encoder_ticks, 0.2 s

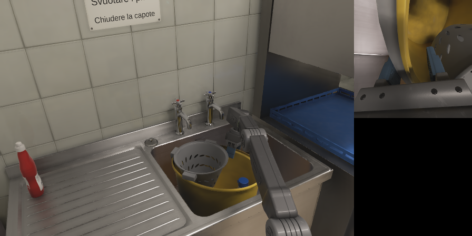R joints 22 70 37 14 85 -54, 542 -220 263, -9 30 -95, -48 82 30, 47. Camera -319 418 1038, 81 -35 -48, -42 -91 -5
2296,2844,2472,2207,3011,1428,47

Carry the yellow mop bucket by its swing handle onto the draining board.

2296,2824,2457,2216,3060,1438,47
